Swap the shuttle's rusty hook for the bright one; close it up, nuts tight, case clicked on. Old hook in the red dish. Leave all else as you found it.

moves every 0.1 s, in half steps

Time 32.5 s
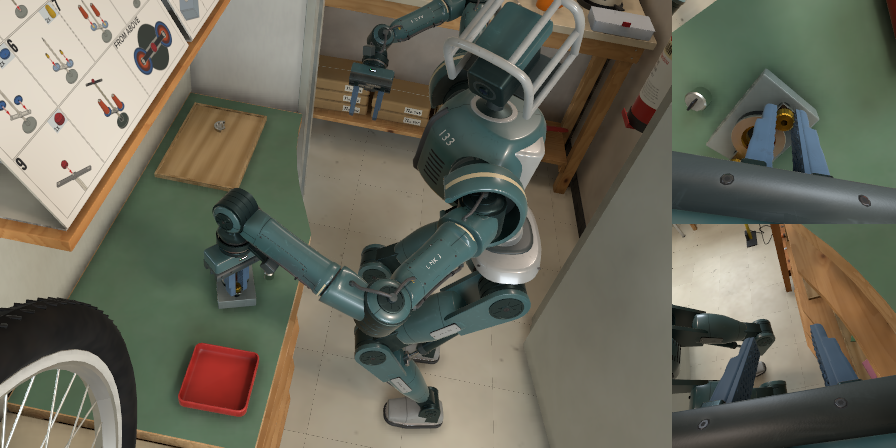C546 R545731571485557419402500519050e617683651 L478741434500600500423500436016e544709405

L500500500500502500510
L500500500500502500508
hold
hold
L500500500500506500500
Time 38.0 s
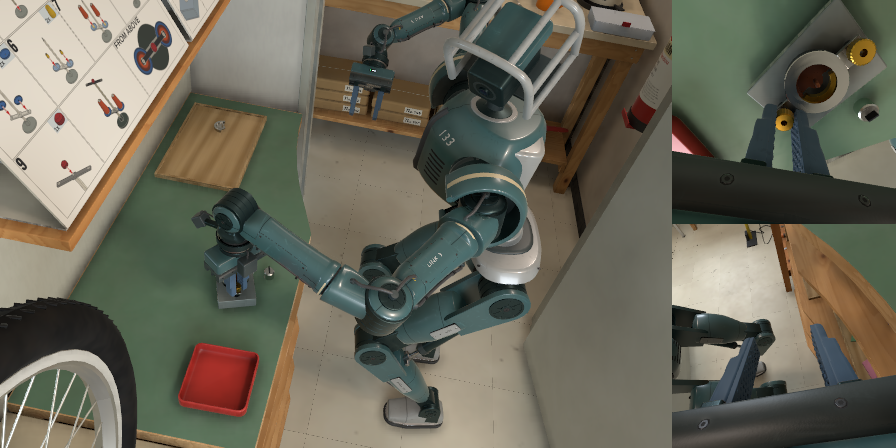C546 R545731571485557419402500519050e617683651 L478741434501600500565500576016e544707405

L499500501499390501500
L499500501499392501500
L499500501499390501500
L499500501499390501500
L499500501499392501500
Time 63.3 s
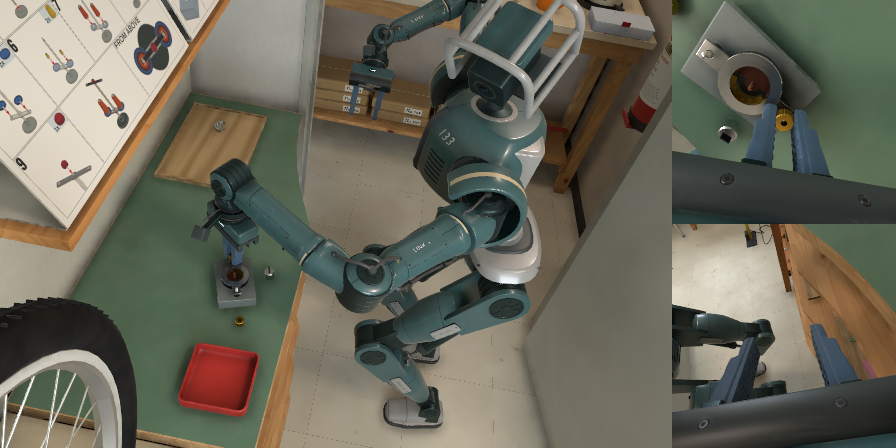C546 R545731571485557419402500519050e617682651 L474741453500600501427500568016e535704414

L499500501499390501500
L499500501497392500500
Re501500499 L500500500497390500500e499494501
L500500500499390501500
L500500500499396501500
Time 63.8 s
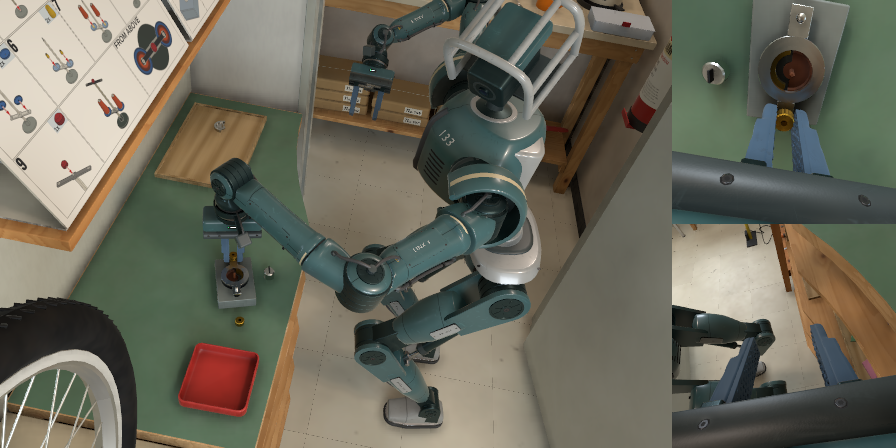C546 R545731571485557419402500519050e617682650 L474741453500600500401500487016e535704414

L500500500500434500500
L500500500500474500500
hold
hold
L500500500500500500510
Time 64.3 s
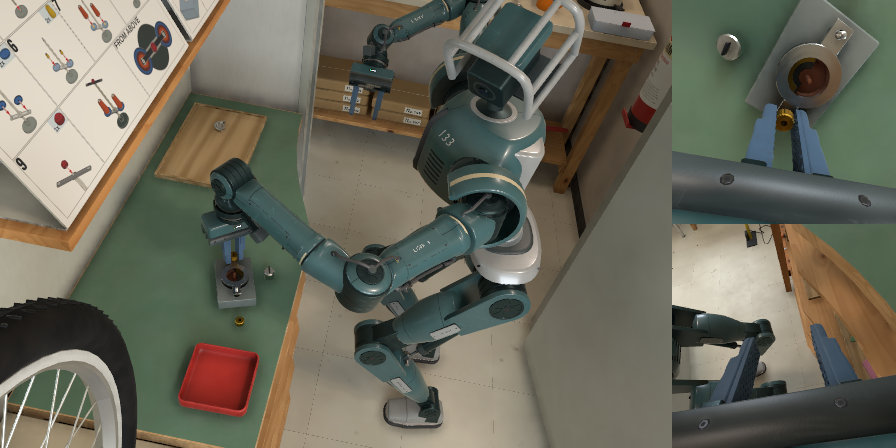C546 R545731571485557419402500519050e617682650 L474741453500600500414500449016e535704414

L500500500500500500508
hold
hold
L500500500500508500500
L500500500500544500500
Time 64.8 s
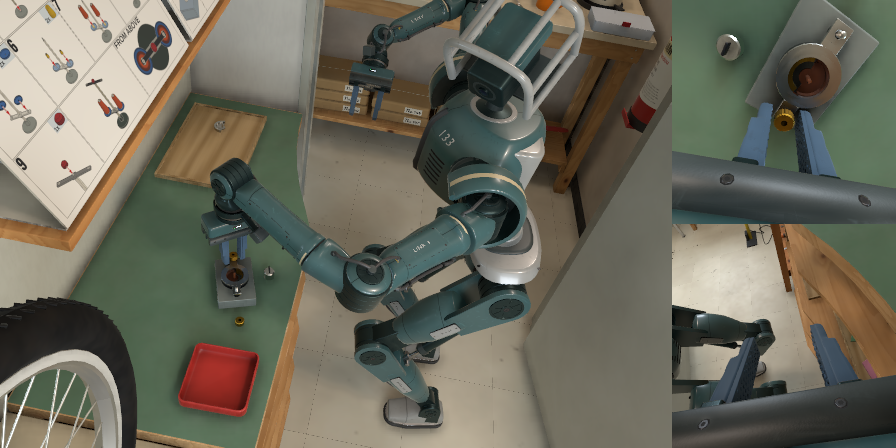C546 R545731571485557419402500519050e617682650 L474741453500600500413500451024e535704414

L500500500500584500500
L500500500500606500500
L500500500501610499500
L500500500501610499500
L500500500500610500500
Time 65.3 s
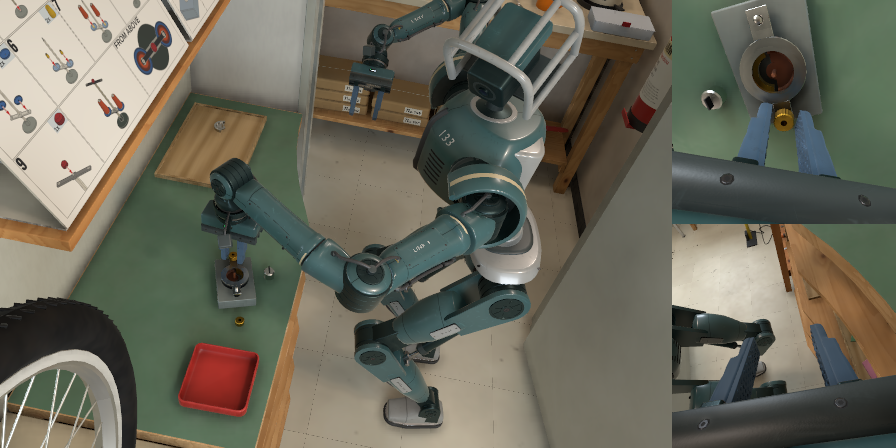C546 R545731571485557419402500519050e617682650 L474741453500600500406500534024e535704414

L500500500500610500500
L500500500500612500500
L500500500501612499500
L500500500500612500500
L500500500500610500500
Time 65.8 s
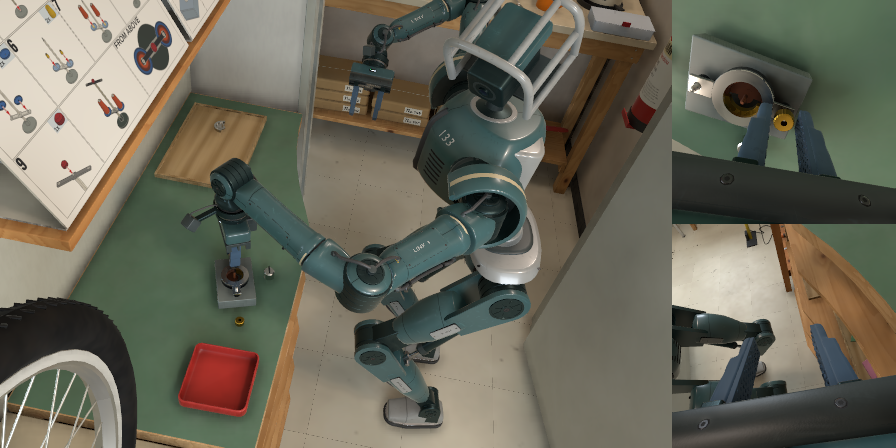C546 R545731571485557419402500519050e617682650 L474741453500600500476500597024e535704414

L500500500500610500500
L500500500501610499500
L500500500501610499500
L500500500500610500500
L500500500500612500500
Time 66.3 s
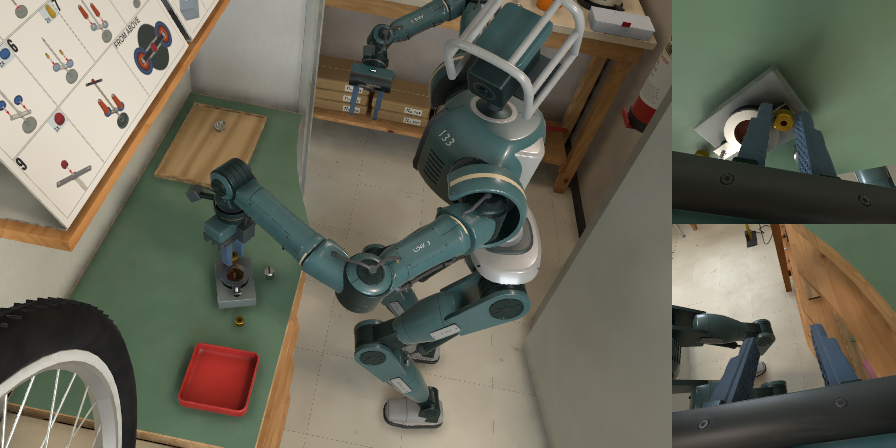C546 R545731571485557419402500519050e617682650 L474741453500600500568500574024e535704414

L500500500500610500500e499494501
Re501504501 L500500500501610499500
L500500500500610500500
L500500500500610500500
L500500500500612500500
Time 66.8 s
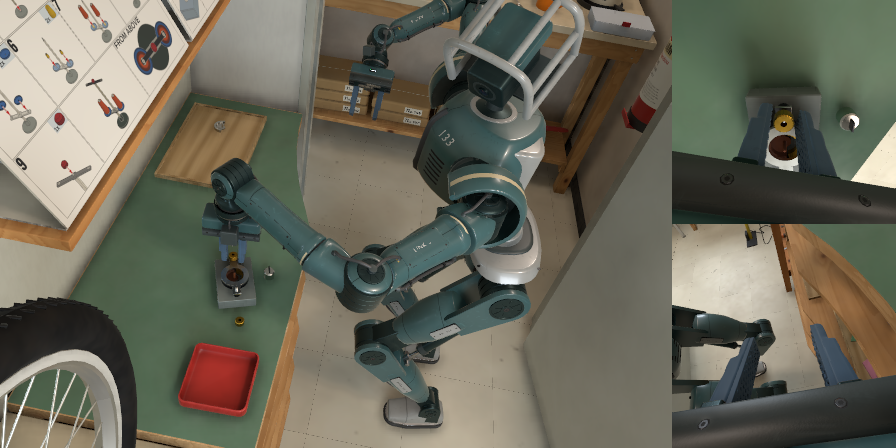C546 R545731571485557419402500519050e617683650 L474741453500600500599500484024e535704414

L500500500500610497500
L500500500499612499500
L500500500500610500500
L500500500501610499500
L500500500501608499500
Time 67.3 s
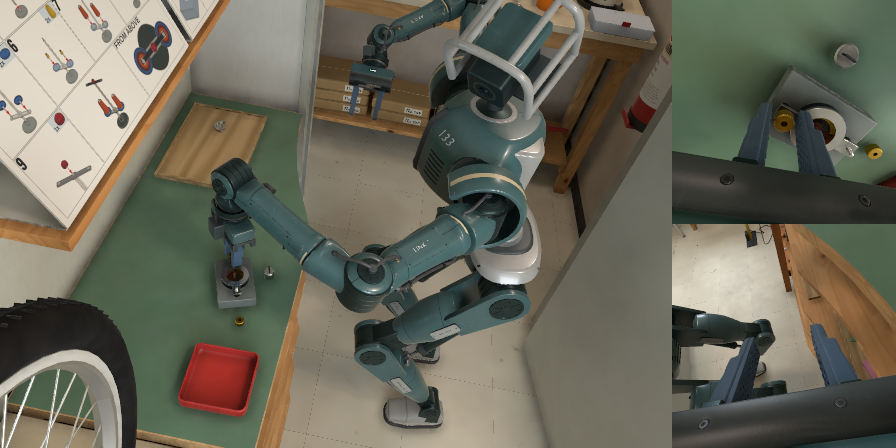C546 R545731571485557419402500519050e617683650 L474741453500600500542500409024e535704414

L500500500500610500500
L500500500500604500500
L500500500500568500500
hold
L500500500500504500500
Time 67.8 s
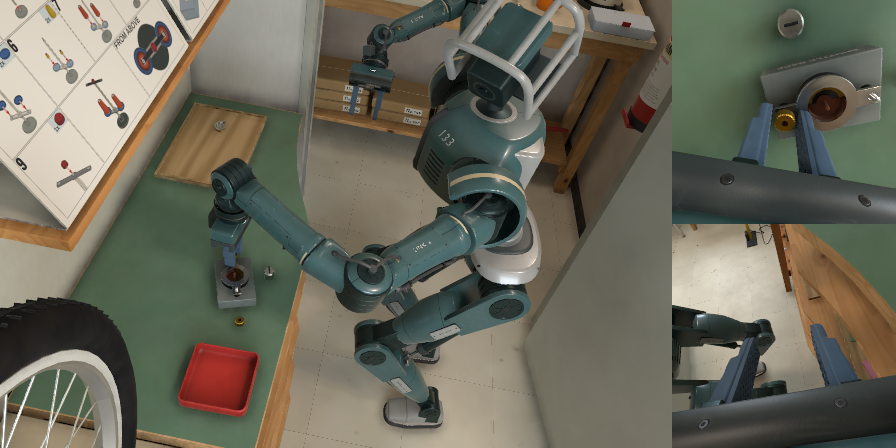C546 R545731571485557419402500519050e617683650 L474741453500600500475500403024e535704414

L500500500500500500476
hold
hold
hold
L500500500500492500500
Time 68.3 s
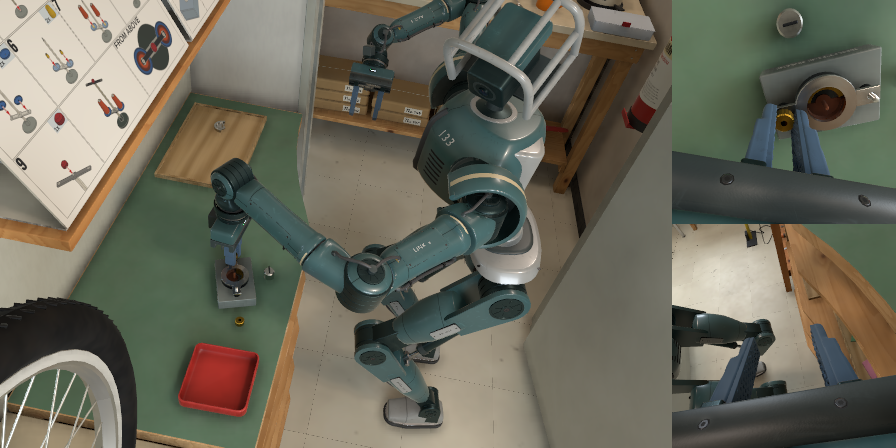C546 R545731571485557419402500519050e617683650 L474741453500600500475500403016e535704414

L500500500500454500500e499494501
L500500500500414500500
L500500500500392500500
L500500500500386500500
L500500500500386500500
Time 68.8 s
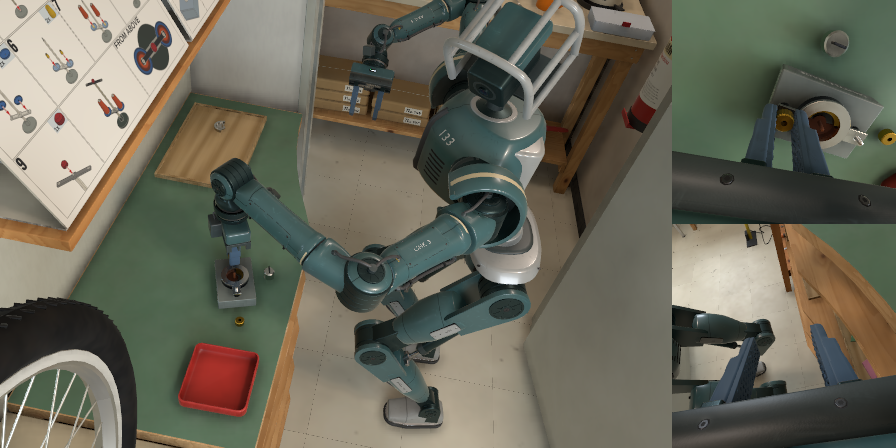C546 R545731571485557419402500519050e617683651 L474741453500600500543500410016e535703414

L500500500499386501500
L500500500499386501500
L500500500499386501500
L499500501499386501500e503494500
L499500501499388501500
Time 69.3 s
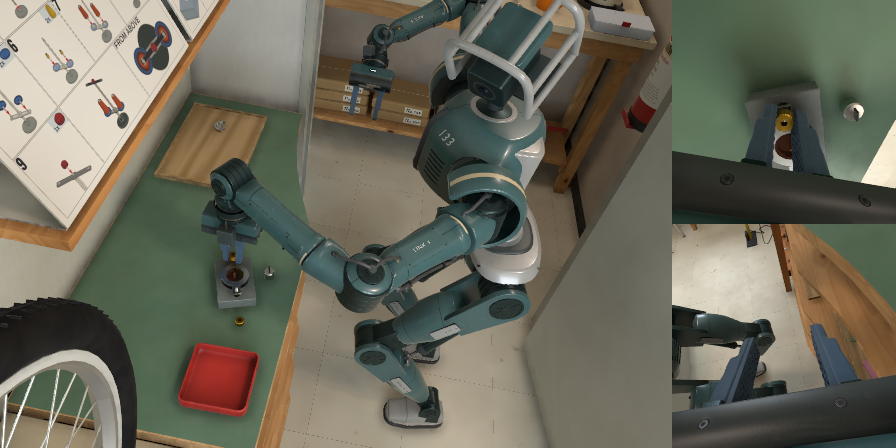C546 R545731571485557419402500519050e617683651 L474741453500600500599500489016e535704414

L500500500499386501500
L500500500500388500500
L500500500499386501500
L499500501499386501500
L499500501499388501500
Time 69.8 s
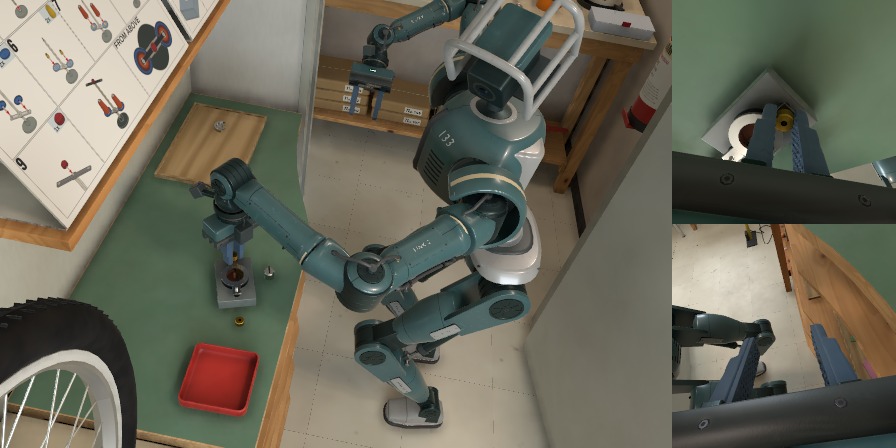C546 R545731571485557419402500519050e617683650 L474741453500600500563500578016e535704414

L499500501499386501500
L499500501499386501500
L499500501499388501500
L500500500499388501500
L500500500499388501500e500496500
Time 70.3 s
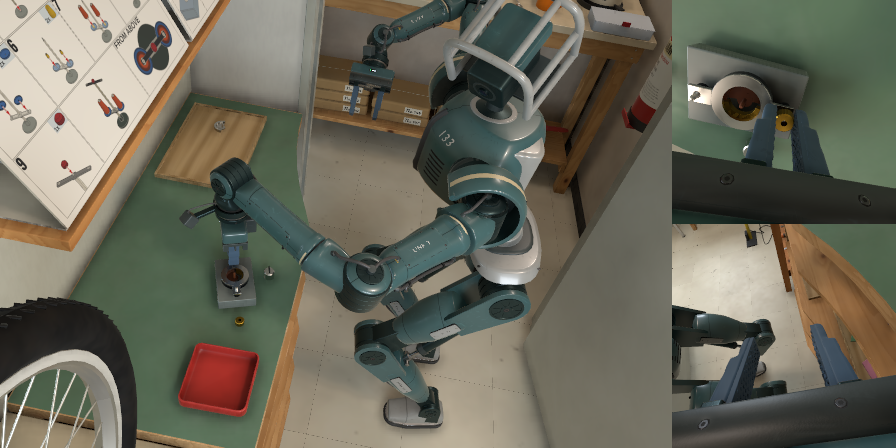C546 R545731571485557419402500519050e617683650 L474741453500600500468500595016e535704414

L500500500499386501500
L500498500500394500500
L500496500501432501500
L500494500500472500500
L500494500
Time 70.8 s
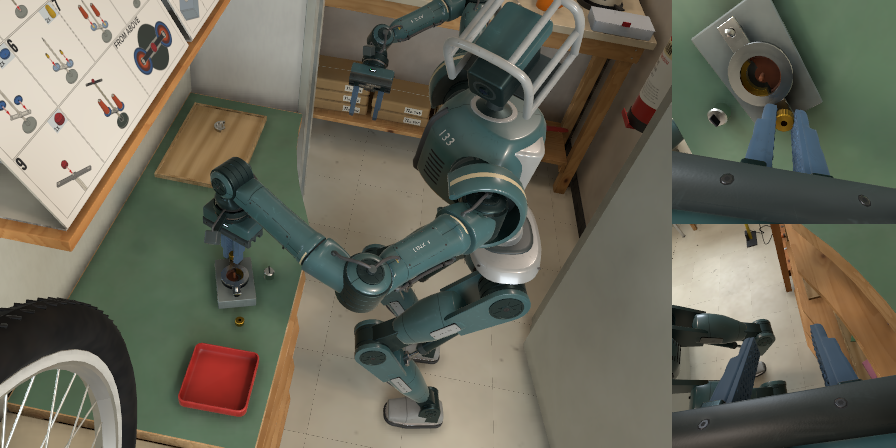C546 R545731571485557419402500519050e617683651 L474741453500600500414500551016e535704414

hold
L500500500500500500500
hold
L500500500
L500494500
L500490500
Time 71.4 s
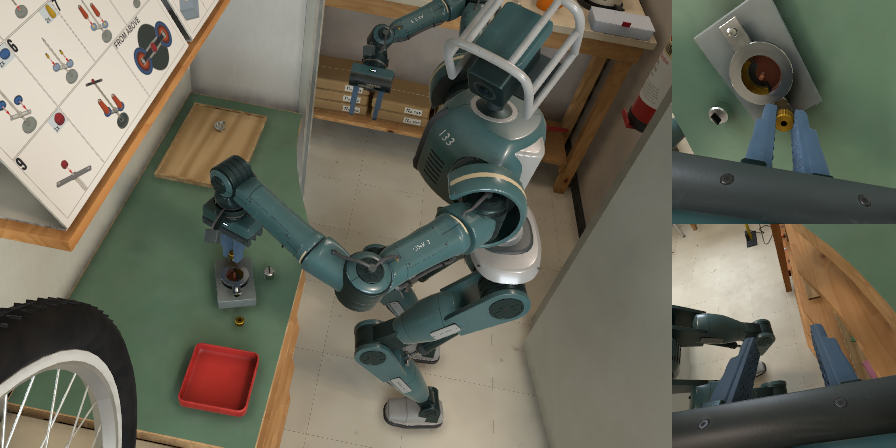C546 R545731571485557419402500519050e617683651 L474740453500600500414500551016e535704414

L500484500
L500482503500506500500
L497488517500530500500
L494500531500558500500
L492516535500572500500
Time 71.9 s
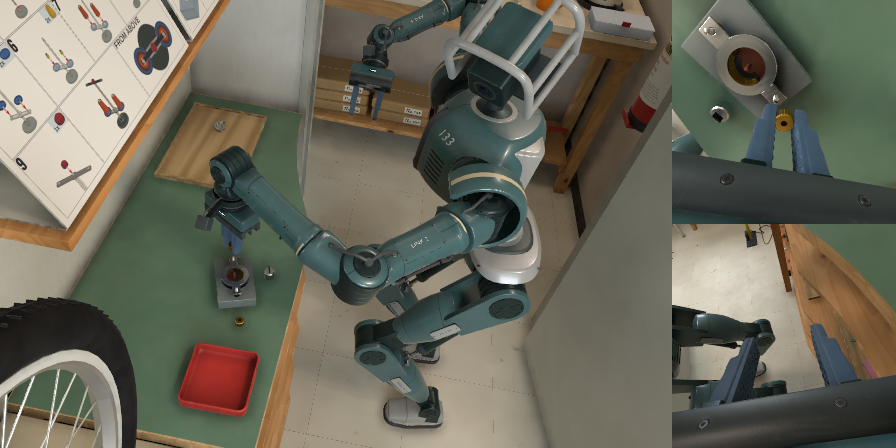C546 R545731571485557419402500519050e617683651 L474737457500600500426500567016e533702416

L494526534500576500500
L494532531501574499500
L494532531501574499500
L495532527500574500500
L497534523501574501500
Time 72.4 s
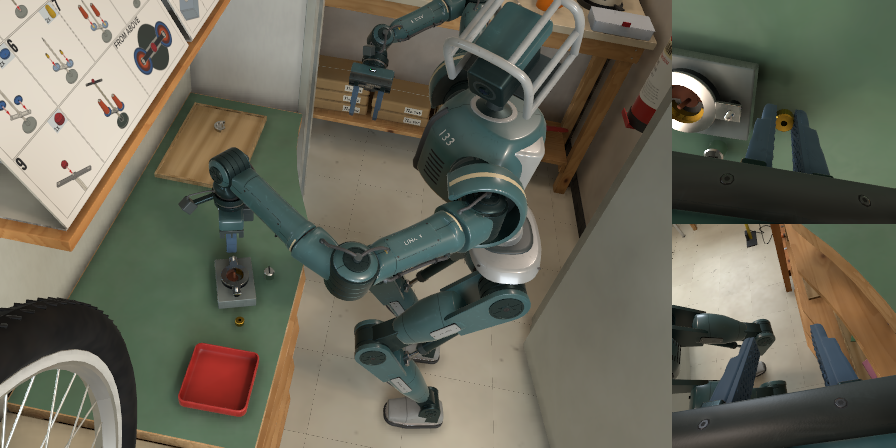C546 R545731571485557419402500519050e617683651 L472745465500600500483500599016e530705421

L497532517501562501500
L497528511500546500500
L500520506500524500500
L500512503500508500500
L500506500
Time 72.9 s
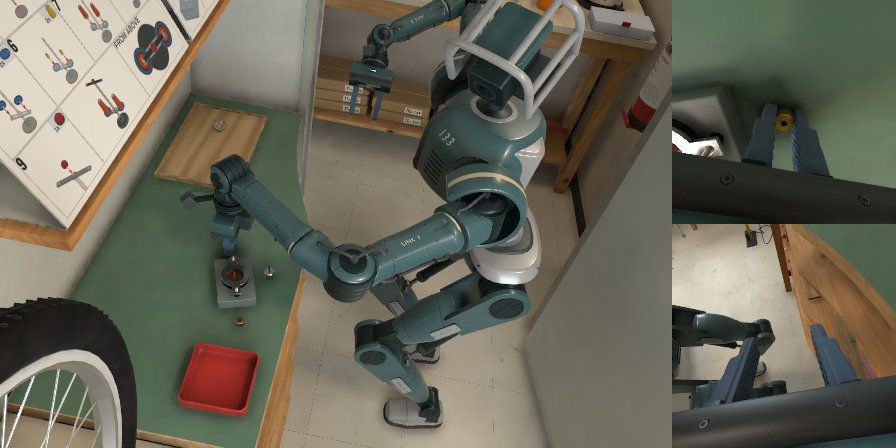C546 R545731571485557419402500519050e617683651 L471751467500600500518500598016e530708422

hold
hold
L500502500500500500510
hold
hold
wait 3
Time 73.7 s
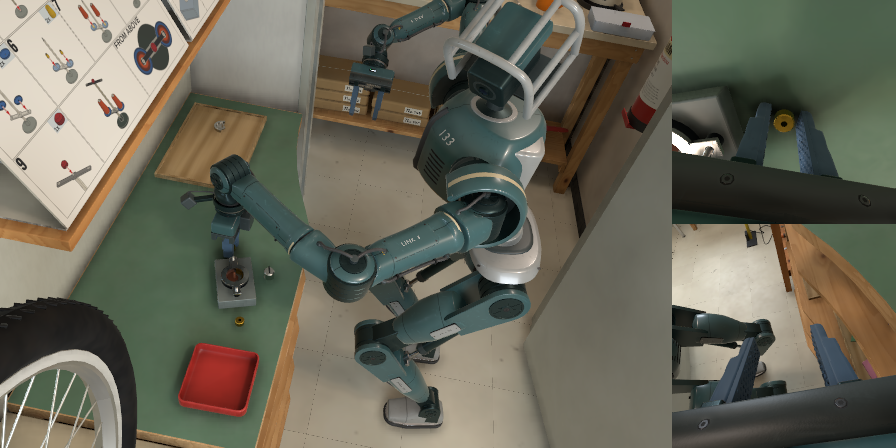C546 R545731571485557419402500519050e617683651 L471751467500600500518500598026e530708422

L500492500
L500480500
L500464500
L500450500
L499448487498494513540
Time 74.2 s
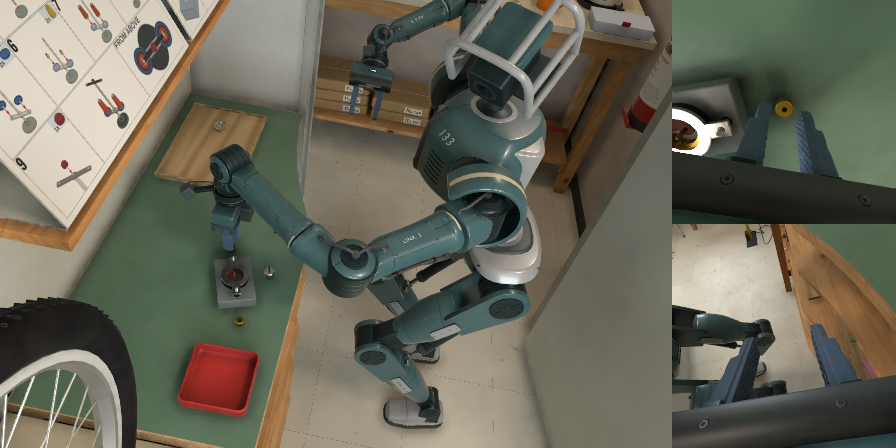C546 R545731571485557419402500519050e617683651 L471743467499600500518500598026e529705422

L501458466494484539540
L504470449492476558540
L507480449495476558540
L505486453498480552540
L505490456501482550540e563504442
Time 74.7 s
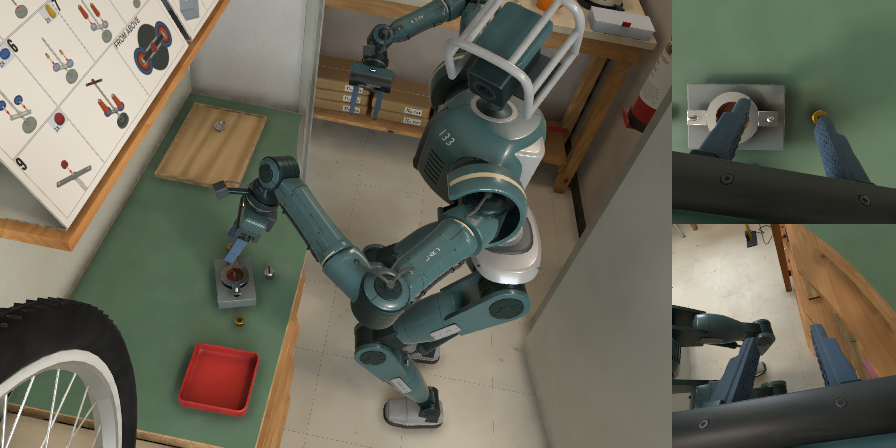C546 R544731571485557419402500519050e617683651 L473737455455589490496509600067e542704406

L505490456502482548540
L506488458502484548539
L508490462504486544500
L508490468504490538500
L506492475504492530500
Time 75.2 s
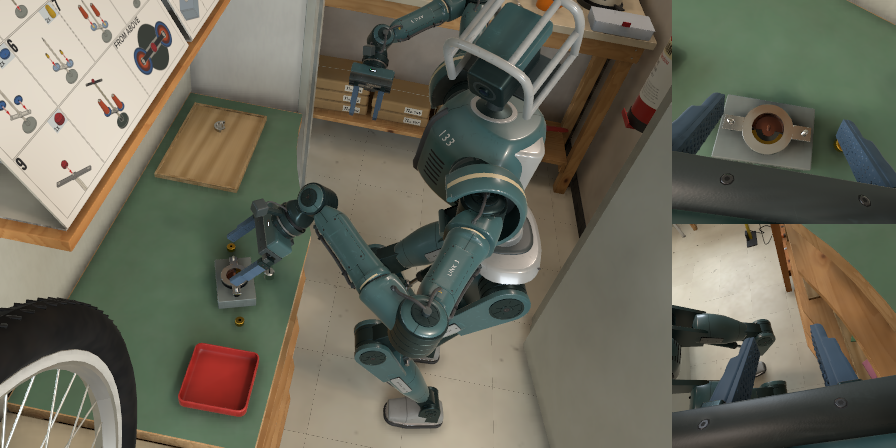C546 R545731571485557419402500519050e617683651 L474734445426566484481502598110e558707395

L503494483502496520500
L502496490501498513500
hold
hold
hold
L499510499
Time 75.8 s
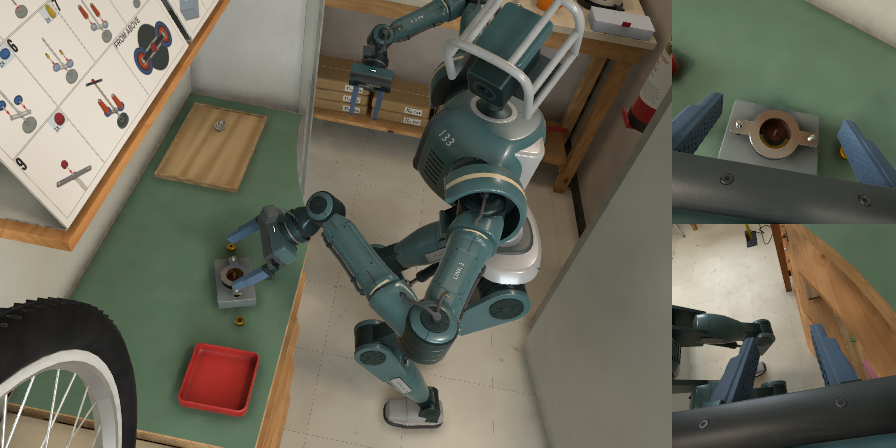C546 R545731571485557419402500519050e617683651 L475734444422560484479500598110e562707393

L496522496
L497532494
L500534497
L500528500
L500518500
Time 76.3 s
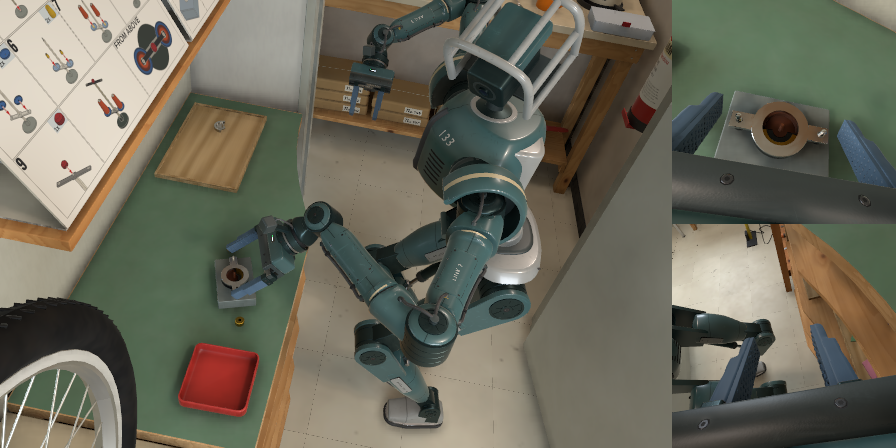C546 R545731571485557419402500519050e617683650 L474741443422560483479500598110e562709393

hold
L500502500
hold
L500500500500498500460
L500500500500498500460
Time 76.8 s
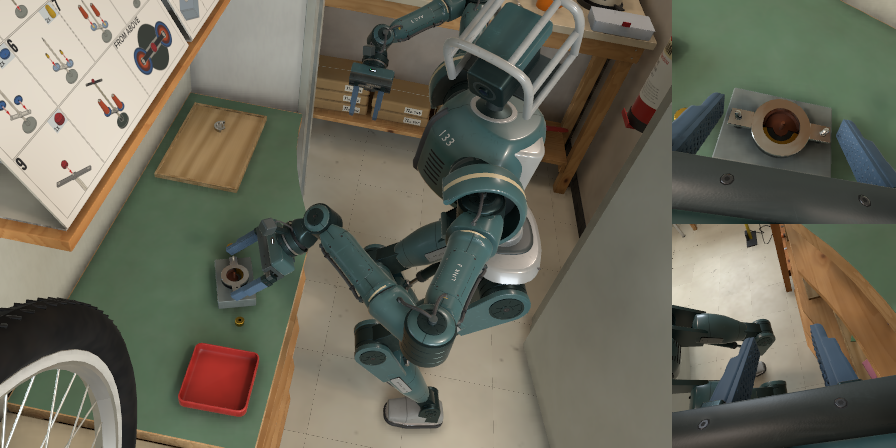C546 R545731571485557419402500519050e617683650 L474742443422560483479500598108e562709393

L500500500500500500460
L500500500500500500460
L500500500500500500490
L500500500500500500490
L500500500500500500490
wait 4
L500492500
L500484500
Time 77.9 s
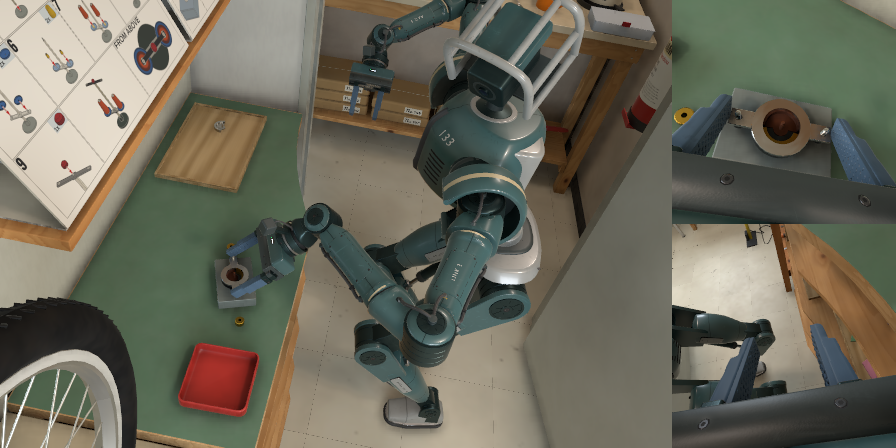C546 R545731571485557419402500519050e617683651 L474741443422560483479500598095e562709393

L500474500
L504470507
L521476539
L541490574e456496523
L551508593
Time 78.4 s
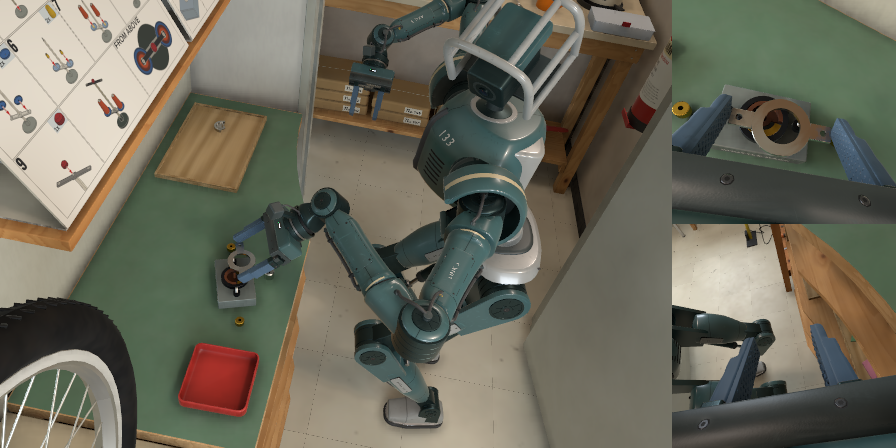C546 R545731571485557419402500519050e617683650 L479736451422560483479500598095e558708395

L549520591
L548536590501500499500
L544546583
L532548559
L519546531
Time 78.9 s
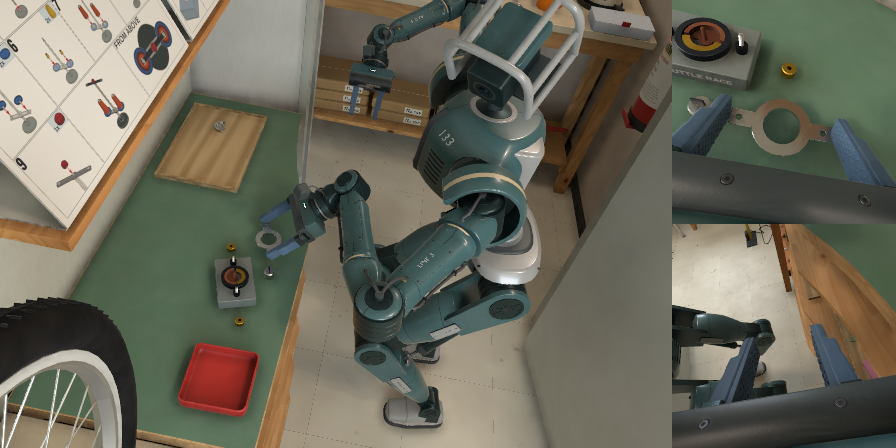C546 R545731571485557419402500519050e617683651 L489744471422560483479500598095e542715407

L510534513
L503520503
L499508501
hold
hold
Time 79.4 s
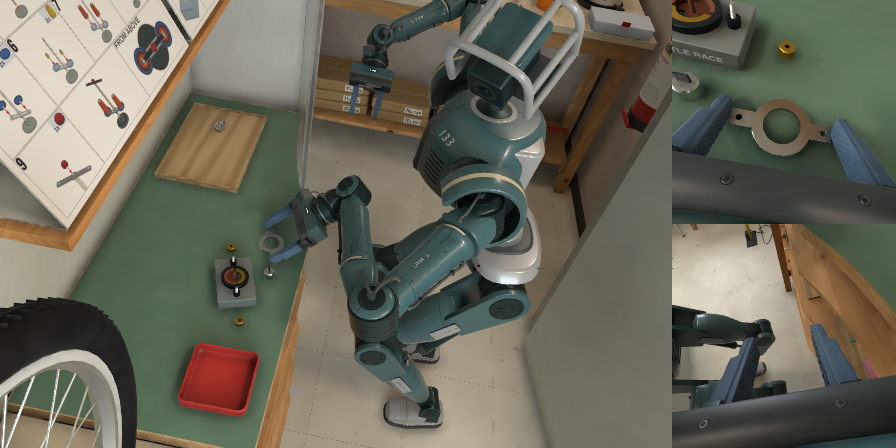C546 R545731571485557419402500519050e617683650 L490750473422560482478501598095e541717409

L500502500500502500515
hold
hold
L499502501501500499500
L499496501
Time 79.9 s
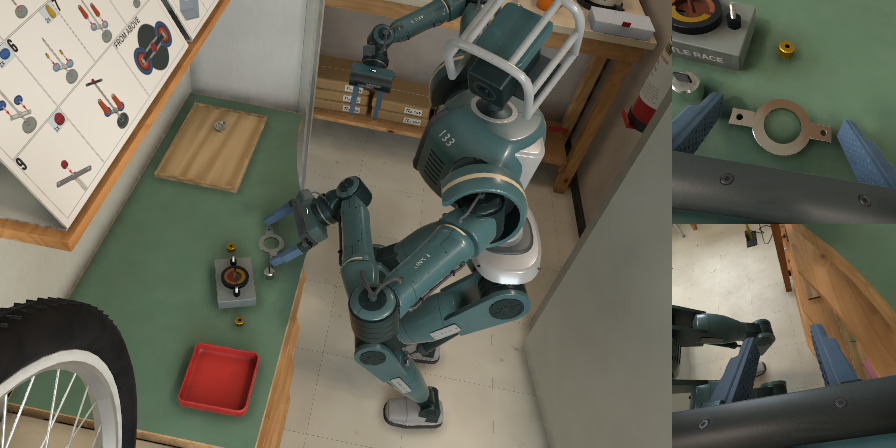C546 R545731571485557419402500519050e617683650 L491750473422560483479500598110e542717408

L500488500e497486500
L493468490500500500460
L485446473499500501460
L474444450500500500460
L463460430500500500460
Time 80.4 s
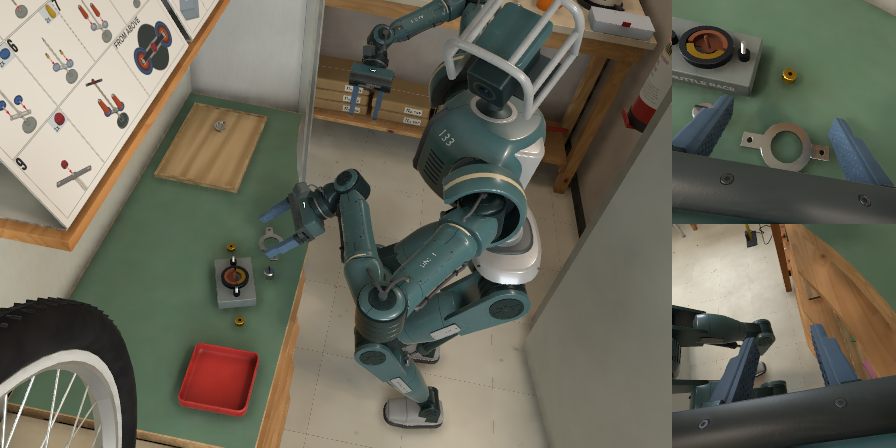C546 R545731571485557419402500519050e617683651 L488741468422560483479500598087e545712404

L455476419500500500461
L453480414
L457484421
L463486430
L473492449
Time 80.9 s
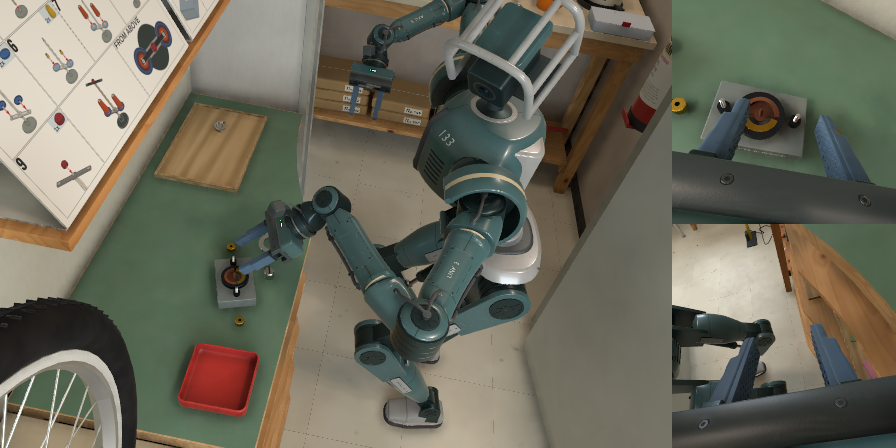C546 R545731571485557419402500519050e617683651 L477736448422560484479500598059e560708394

L482496467
L490500481
hold
hold
hold
hold
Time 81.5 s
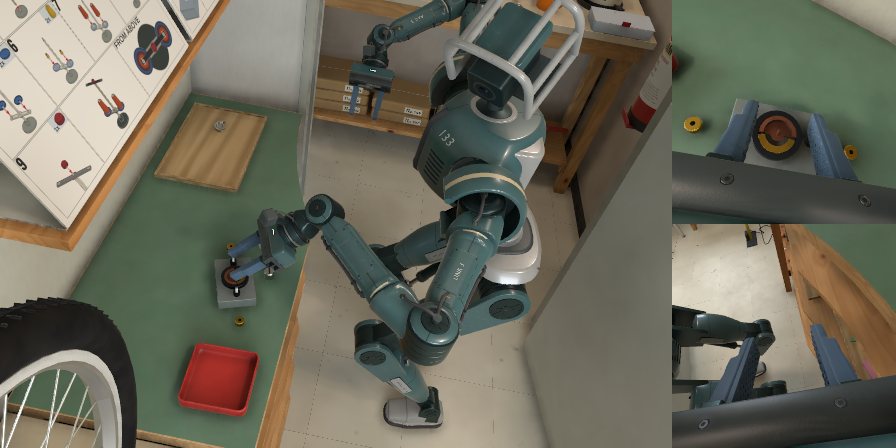C546 R545731571485557419402500519050e617683651 L475735443422560484479500598048e562708393

L499516501500500500467
L496532501
L497534500
L500522500
L500512500
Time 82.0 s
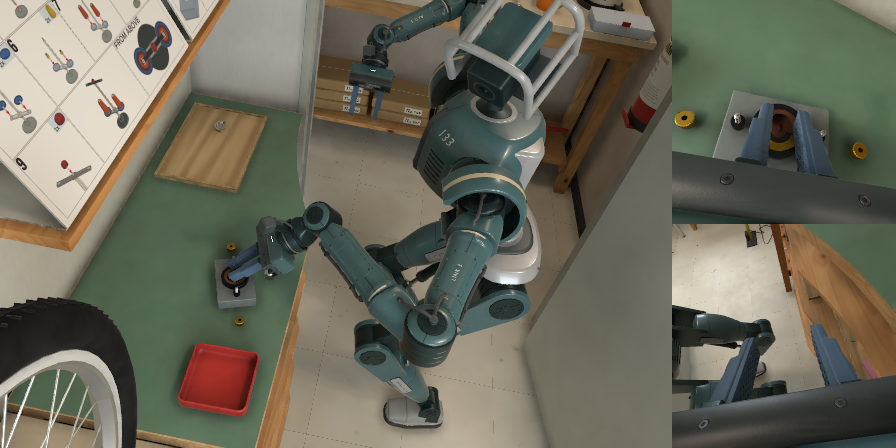C546 R545731571485557419402500519050e617683650 L474741443422560484479500598017e562710393

hold
L500500500
L500500500500500500485
hold
L500500500
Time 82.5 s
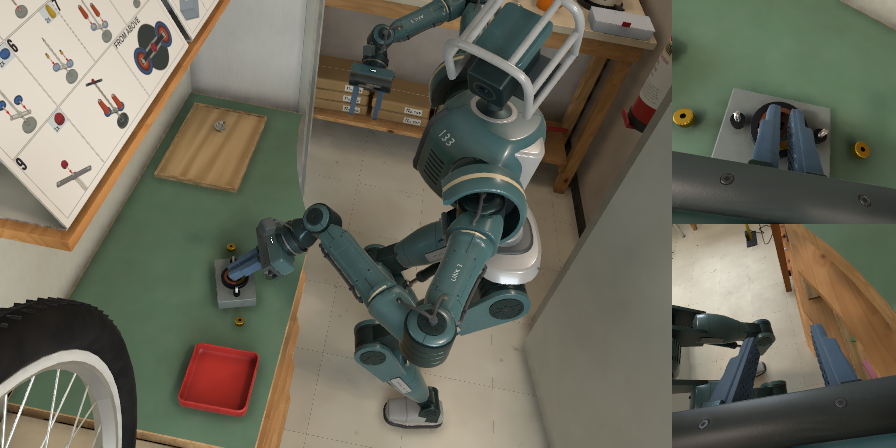C546 R545731571485557419402500519050e617683651 L474741443422560484479500598004e562710393

hold
hold
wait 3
L500494500
L500486500
L500478500e500486497
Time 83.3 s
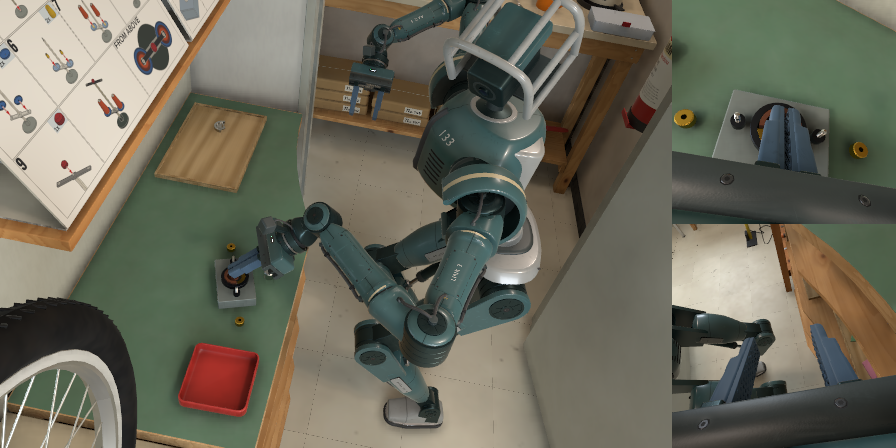C546 R545731571485557419402500519050e617683651 L474740443422560484479500598002e562709393

L500474494
L499468462499496501500
L500470425499492499500
L500482400500490500500
L500494394500490500500
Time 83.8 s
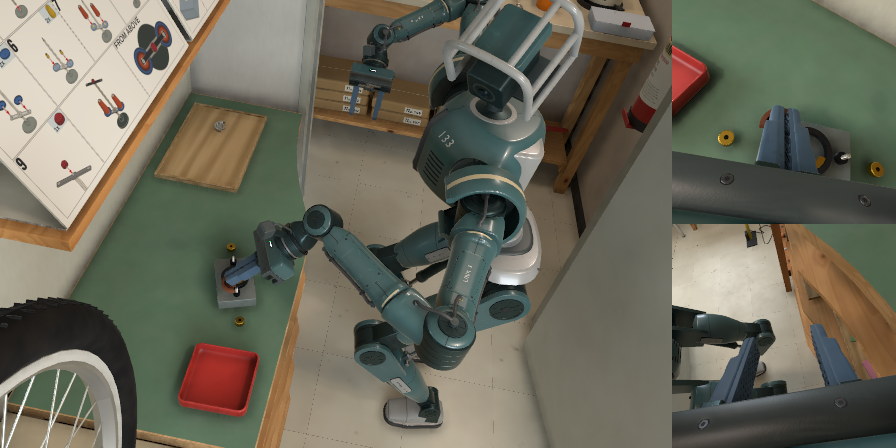C546 R545731571485557419402500519050e617683650 L474733430423560480475500597002e570706389

L502500390499490501500
L500502388500490500500
L500504388500490500500
L500504391500490500500
L502502404499492499500
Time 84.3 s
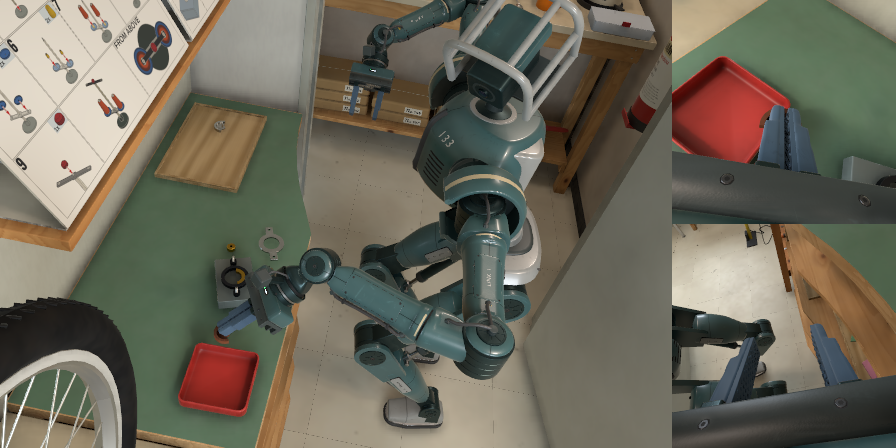C546 R545731571485557419402500519050e617683650 L475734402425560473466500594002e584705386

L501502421499492499500
L501502446
L501502466499496501500
L500500483
L500500494
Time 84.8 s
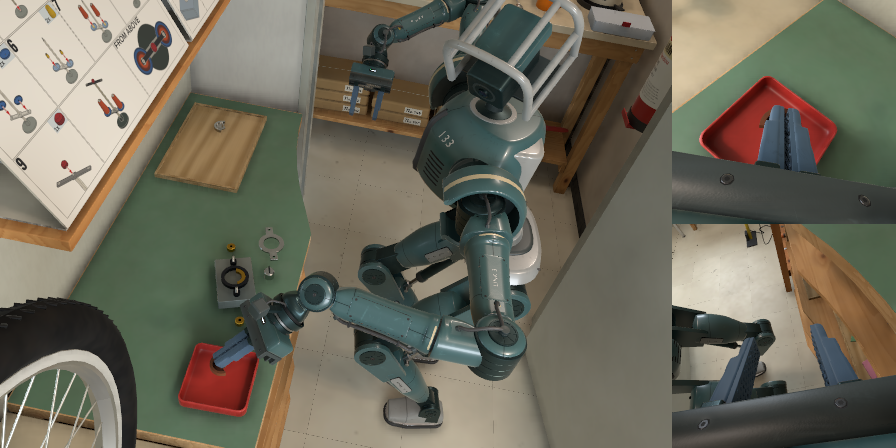C546 R545731571485557419402500519050e617683650 L476734388426560470462500593002e588704386

hold
hold
L500514500
L500530500
L500544500
L501544501
